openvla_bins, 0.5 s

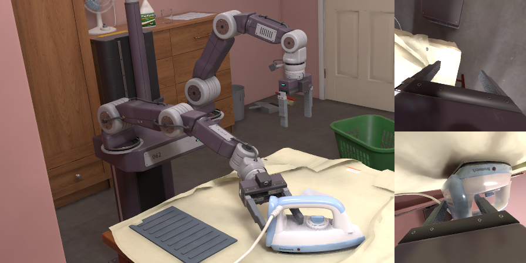R 197 211 1216, 27 53 -81, 96 -17 20, 79. L 334 -45 1751, 9 94 34, 77 -28 57, 110. Camera 701, -9 -94 -34

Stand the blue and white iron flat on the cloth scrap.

128 128 128 127 129 128 113 128 128 128 128 128 128 255
